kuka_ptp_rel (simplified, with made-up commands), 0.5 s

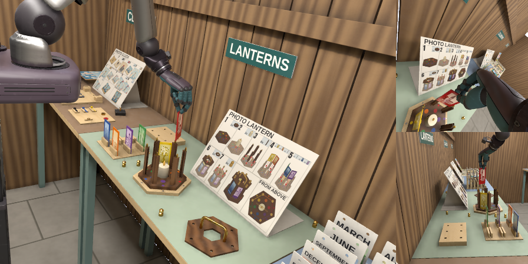R joints -3 39 14 121 81 -47 -31, 498 -5 288, 10 -11 -99, 67 -73 14, 0, tips 14 39 124, 25 51 126, 8 52 126, -10 41 61, -19 36 58. Torso joints 976. Base. Camera -32 -948 646, 51 78 -37, 86 -48 16

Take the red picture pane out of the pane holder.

PTP_REL {A1 2.73, A2 7.14, A3 -2.04, A4 -4.36, A5 0.73, A6 1.87, A7 2.54}
